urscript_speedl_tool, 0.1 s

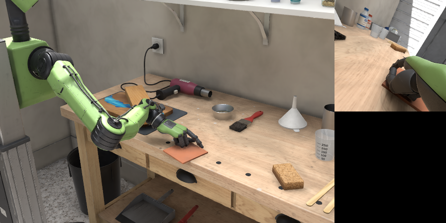R 47 756 1324, 37 93 -7, 72 -34 -61, 0, tips 33 80 92, 29 110 121, 5 40 64, -10 37 59. Camera 739, -2 41 91, 100 4 0

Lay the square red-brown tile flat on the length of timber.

speedl(in_tool([-0.046, -0.020, -0.017, 0.00, 0.00, 0.00]), a=5)
rq_move(255)
set_thumb([-0.001, -0.011, 0.014])
set_index([0.000, 0.000, 0.000])
set_middle([0.000, 0.000, 0.000])
set_ring([0.000, 0.000, 0.000])
